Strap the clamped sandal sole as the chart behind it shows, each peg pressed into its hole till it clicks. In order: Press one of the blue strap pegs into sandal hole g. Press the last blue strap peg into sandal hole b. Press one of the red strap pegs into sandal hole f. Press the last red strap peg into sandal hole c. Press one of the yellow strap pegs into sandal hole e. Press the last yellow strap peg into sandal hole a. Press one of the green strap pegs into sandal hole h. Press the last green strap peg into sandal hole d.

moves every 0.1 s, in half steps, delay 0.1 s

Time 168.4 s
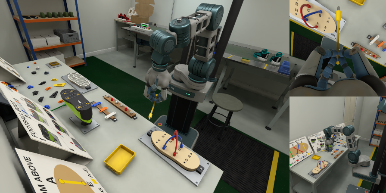C534 R520599394503599514447490584012t500484656i515500656m500516656r483500657e571516436

hold
hold
Rt500502499
hold
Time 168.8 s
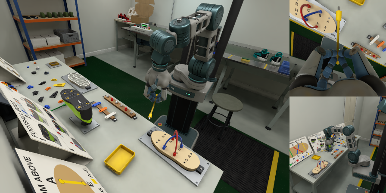C534 R520599394503599514447490584012t500484657i515500656m500515656r483500657e571516436

hold
Ri497500499m500497499
hold
hold
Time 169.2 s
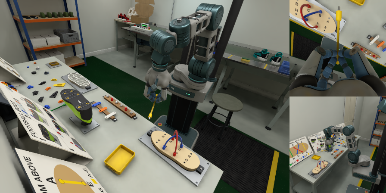C534 R520599394503599514447490584012t500484656i515500656m500515656r483500657e571516436

hold
hold
hold
hold
hold
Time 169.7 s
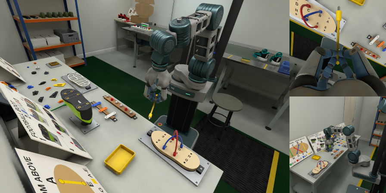C534 R520599394503599514447490584012t500484656i515500656m500516657r483500657e571516436

hold
hold
hold
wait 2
R503504503496498499500
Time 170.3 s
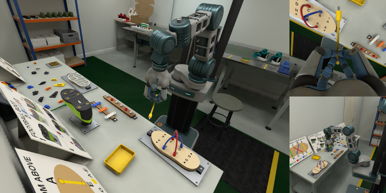C534 R520599394503599514447490584012t500484656i515500656m500516657r483500657e571516436

R507506501489496498500
R508508500481494496500
R511512500474492495500i496500498m500496498r505500498
R513516498470490494500t500503499i495500498m500494497r506500497
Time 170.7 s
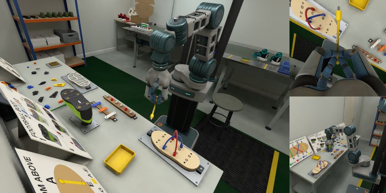C534 R521600394504600507445497583012t500484656i515500656m500516657r483500657e572516439

R515516498466488493500t500504498i494500497r508500496
R514516497464488494500t500505498i493500497m500492496r509500496
R514516497464490494500i492500496m500491496r510500496
R514518497466490493500t500506497i491500495m500490495r511500495
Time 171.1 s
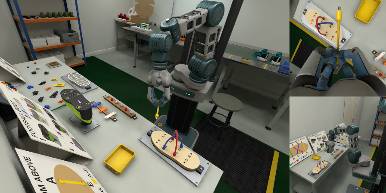C534 R523603392508598484438517577012t500485656i514500656m500516657r484500656e574514445

R514518497464488494500m500490495
R514518497464488494500m500490495
R515518498464490494500i491500496
R514520497463490496500
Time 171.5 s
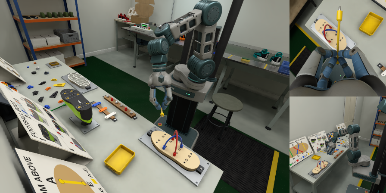C534 R527607389514590458433540563011t500485656i514500656m500515656r485500656e573514448

R514520497465490497500
R514520497465490497500
R514522497463492499500
R513522498463492499500
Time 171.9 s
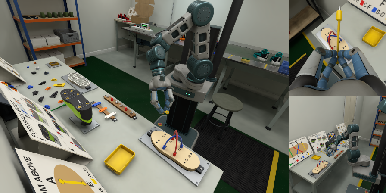C534 R529610387519578440430554547010t500485656i514500656m500515656r485500656e565515450

R514522499465492500500
R514522497465492500500e413544509
R515522495465494500500e416556512
R517522497465494500500e411564513
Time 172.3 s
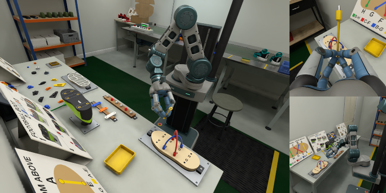C534 R532614385523559422428564527010t500485656i514500656m500514656r485500656e551520453

R514524497466494501500e413572512
R513528495469494501500
R514534491472494501500
R512542490482496499500
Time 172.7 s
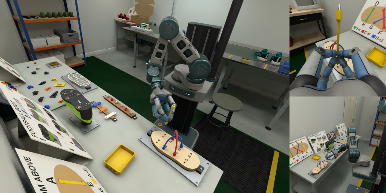C534 R535619382526536410426567505010t500485656i514500656m500514656r485500656e535534459

R510548490
R505542494t500505498i493500497m500492496r508500496
R504530498t500502499i496500498m500496498r504500498
R503516503i498500499m500497499r503500499
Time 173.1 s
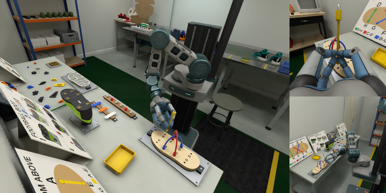C534 R536628380528530409427568500010t500485656i514500656m500514656r485500656e525547459

hold
hold
hold
hold
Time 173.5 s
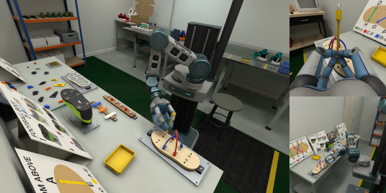C534 R536629380528531409426568500010t500485656i514500656m500515657r485500657e524548459

Ri497500499
R502502504499500501500
hold
hold
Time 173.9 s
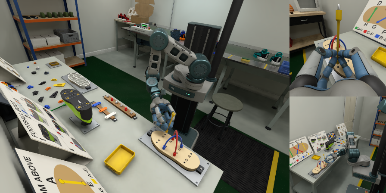C534 R536629380528530409426567500011t500485656i514500656m500515657r485500657e524548459

hold
hold
R501500501
R500500503
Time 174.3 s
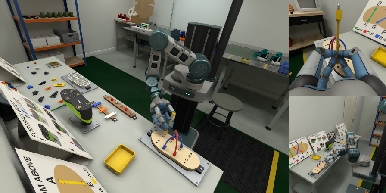C534 R536629380527530409426567500011t500485656i514500656m500515657r485500657e524549459

R500500503
hold
hold
hold
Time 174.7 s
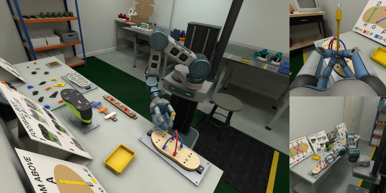C534 R536629380527530409426567500011t500485656i514500656m500515657r485500657e524548459

hold
hold
Rr504500498
hold
hold
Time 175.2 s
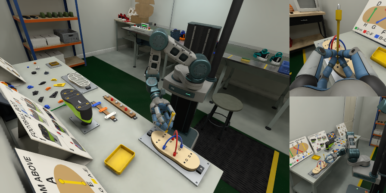C534 R536629380527530409426567500011t500485656i514500656m500515657r485500657e524548459

hold
hold
hold
hold
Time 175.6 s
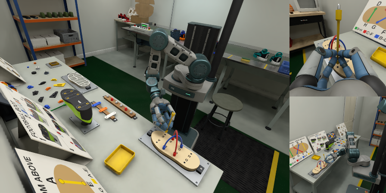C534 R536629380527530409426567500011t500485656i514500656m500515657r485500657e524548459

hold
hold
hold
hold
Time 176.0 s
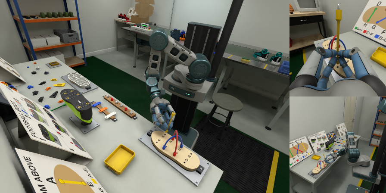C534 R536629380527530409426567500011t500485656i514500656m500515657r485500657e524548459

hold
hold
hold
hold
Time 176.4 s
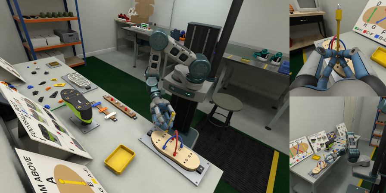C534 R536629380527530409426567500011t500485656i514500656m500515657r485500657e524548459

hold
hold
hold
hold
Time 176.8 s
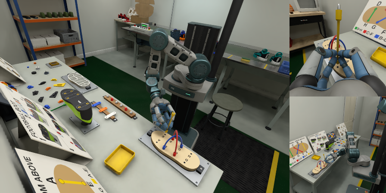C534 R536629380527530409426567500011t500485656i514500656m500515657r485500657e524548459

hold
hold
hold
hold
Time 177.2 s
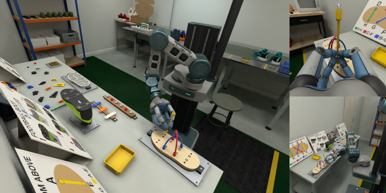C534 R536629380527530409426567500011t500485656i514500656m500515657r485500657e524548459

hold
hold
hold
hold
hold
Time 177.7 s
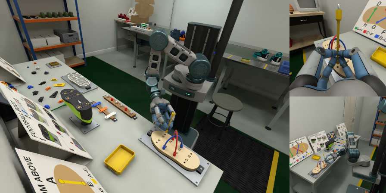C534 R536629380527530409426567500011t500485656i513500656m500515657r485500657e524548459

hold
hold
hold
hold
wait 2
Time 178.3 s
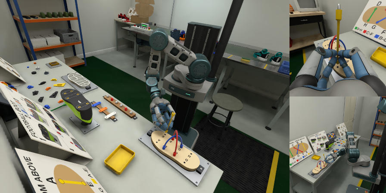C534 R536629380527530409426567500011t500485656i513500656m500515657r484500657e524548459

hold
Rt500502499
hold
R502506504
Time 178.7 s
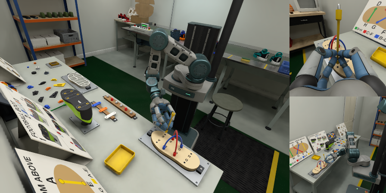C534 R536629380527530409426567500011t500485656i513500656m500515657r484500657e524548459

R502512507
R502516507
R502518507
R502516504
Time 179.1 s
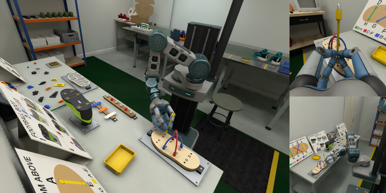C534 R536631381528530409426567500011t500485657i513500656m500515657r484500657e523550460

R501512501
R504508501
R506506500
R504508498
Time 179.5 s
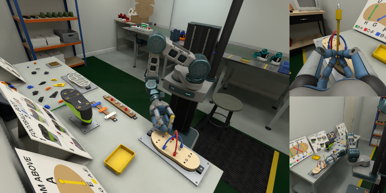C534 R536633380527530409426567500011t500485657i513500656m500515657r484500657e522553460

R503508500
R503510503i496500498m500495497r506500497
R502512507t500504499i495500498m500494497r507500497
R500514508t500505498i494500497m500492496r508500496
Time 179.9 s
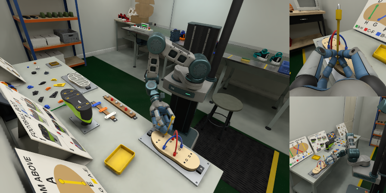C534 R536634380527530409426567500011t500484657i514500656m500515657r485500657e521554459

R500516508i492500497m500491496r509500496
R500518506t500507497i491500496m500490495r511500495
R500522506m500489495
R500526506i490500495
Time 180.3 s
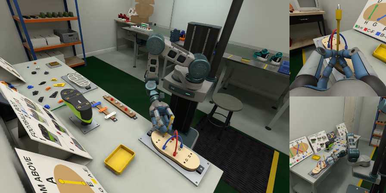C534 R536635381528529408426567499010t500485657i513500656m500515656r485500657e520555460

R502524504
R502524504r511500494
hold
hold
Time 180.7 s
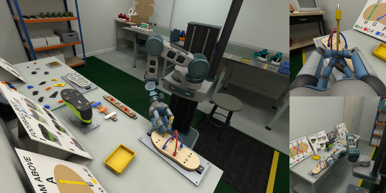C534 R536636382528528408426567498010t500485657i513500656m500514656r485500657e519557461

R503518503t500506497i492500496m500491495r510500495
R501514501t500505498i494500498m500493497r507500497
R503510500t500504498i495500498m500494497r506500497
R503506500t500503499i496500499m500496498r505500498e502500480
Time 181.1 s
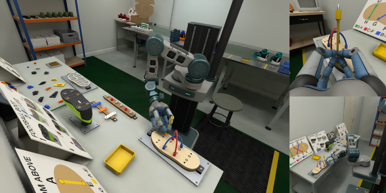C534 R536636381528529408426567499010t500485657i513500656m500515656r485500657e520556461

R503502500i497500499r504500498e506498481
R504498501t500502499i498500499m500497499
R503494500
R503492500r504500498
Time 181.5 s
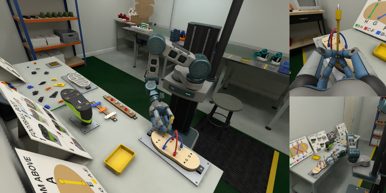C534 R536636381527530409426567500011t500485657i513500656m500515657r484500657e521555460

R504492501i499500500r504500499
R503494503m500497499r503500499
hold
hold
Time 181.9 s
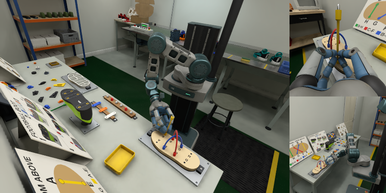C534 R536635381527531409426567501011t500485657i513500656m500515657r484500658e522554460

hold
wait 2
Rt500501500i500500499m500498499r502500499
Rt500498500i503500500m500501499r499500499
Rt500495500i507500501m500505500r496500500
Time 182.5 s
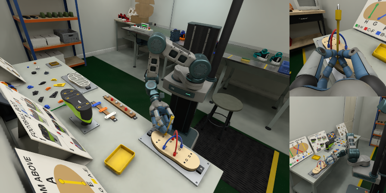C534 R536635381527531409426567500011t500485657i513500656m500515657r484500658e522553460

Rt500494500i508500501m500506500r495500500
Rt500494501i508500502r495500501
Ri505500501r497500500
R502500507504500501500t500499500i502500500
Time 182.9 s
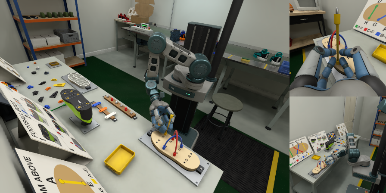C534 R536634381528530409426567500022t500479657i520500657m500520657r480500657e522553460

R499494513509500502500
R498486520514500505500i499500500
R495478526519502506500
R494470527523504508500
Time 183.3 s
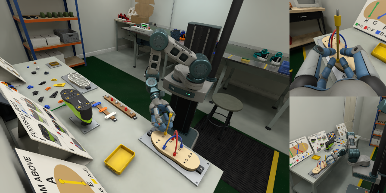C534 R535633383527536411425566504024t500478657i522500657m500521657r478500657e525547460

R494468527526504510500
R495464526529506510500
R495460526530508512500e605428472
R497458524530510514500e619438474
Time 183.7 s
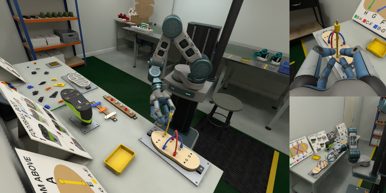C534 R533626388521554418421559519024t500478657i521500658m500521657r478500657e541529458

R498456523532512516500
R498456520532514516500
R498454520530514514500
R505450515530512514500
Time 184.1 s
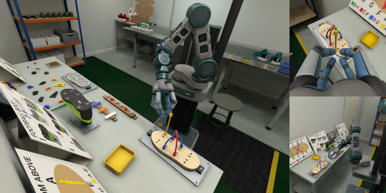C534 R532618393509571430419546536024t500478657i521500658m500521657r478500657e569516454

R512444508532512516500
R521438498530514517500
R531430490529516519500
R535436480528514517500
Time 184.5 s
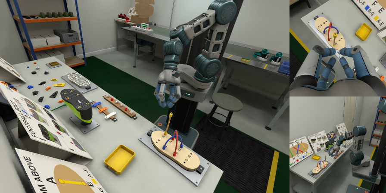C534 R533607395495585448419527553024t500478657i521500658m500521657r478500657e595512456

R534454466525514517500
R530478459520512513500
R523496461515508511500
R514506473509504508500
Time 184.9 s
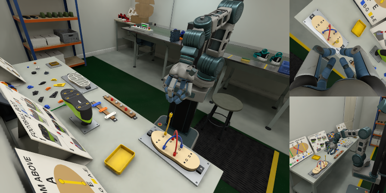C534 R540595389478592468424505565024t500478657i521500658m500521657r478500657e604512462

hold
hold
hold
hold
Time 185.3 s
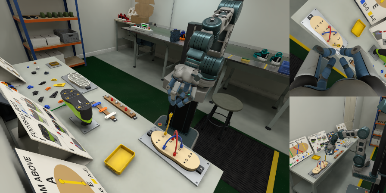C534 R541596385475593472426500567024t500478657i521500658m500521657r478500657e603512460

Ri501500500m500501501
Rt500490504i515500505m500510504r486500504
Rt500467507i549500506m500534507r454500507
Rt500445504i573500497m500556504r417500493
